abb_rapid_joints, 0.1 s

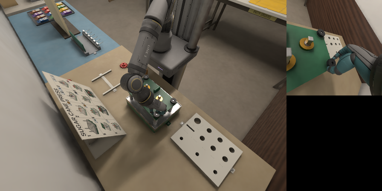R joints -36 43 -13 80 -129 -67 61, 431 314 177, 5 3 -100, -50 86 0, 14, tips 12 19 104, 13 54 105, 6 38 53. Torso joints 576. Base. Camera 654 456 718, -38 -40 -83, -71 70 -1
MoveAbsJ [-36.4,43.3,-12.6,80.3,-129.1,-66.8,60.7], vmax, fine, tool0;
g_MoveTo 14.0;
Set_thumb [11.6,19.5,104.0];
Set_index [12.9,54.4,105.0];
Set_middle [5.8,37.8,52.6];
Set_torso [575.8];
Set_base [0.0,0.0,0.0];

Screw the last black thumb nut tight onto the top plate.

MoveAbsJ [-36.6,43.3,-12.7,80.5,-129.0,-66.4,61.0], vmax, fine, tool0;
g_MoveTo 0.2;
Set_thumb [12.7,26.5,103.0];
Set_index [14.0,48.4,104.0];
Set_middle [5.8,37.3,53.3];
Set_base [0.1,0.2,0.0];
